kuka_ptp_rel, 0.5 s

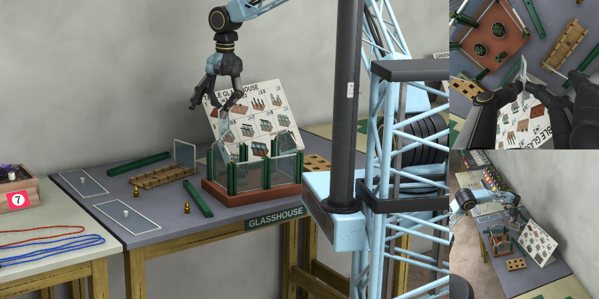R joints -7 36 32 86 -21 61 -21, 715 358 249, 5 3 -100, 42 91 5, 0, tips 0 -12 175, 30 94 177, 0 9 177, -30 94 176. Torso joints 471. Base. Camera -1418 648 792, 94 -13 -31, -14 -99 -1

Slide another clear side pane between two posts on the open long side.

PTP_REL {A1 1.74, A2 -5.83, A3 -4.05, A4 7.07, A5 4.73, A6 -3.84, A7 14.86}
